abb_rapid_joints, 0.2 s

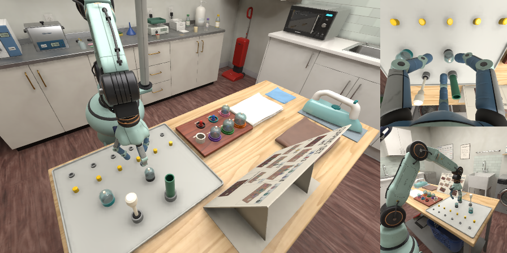R joints 11 16 95 3 60 -73, 467 -89 122, -1 1 -100, 50 87 1, 51, tips 0 -34 146, 29 17 147, -29 17 147. Torso joints 204. Base. Camera 872 -198 588, -60 47 -65, 60 80 4
MoveAbsJ [11.2,15.8,94.9,3.2,59.8,-72.6], vmax, fine, tool0;
g_MoveTo 51.2;
Set_thumb [0.0,-33.6,146.2];
Set_index [29.1,16.9,146.6];
Set_middle [-29.1,17.0,146.8];
Set_torso [204.3];
Set_base [0.0,0.0,0.0];

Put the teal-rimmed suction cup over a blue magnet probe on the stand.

MoveAbsJ [17.0,19.3,90.0,3.7,61.4,-78.5], vmax, fine, tool0;
g_MoveTo 51.8;
Set_thumb [0.0,-33.8,146.3];
Set_index [29.4,17.1,146.7];
Set_middle [-29.3,17.2,146.9];
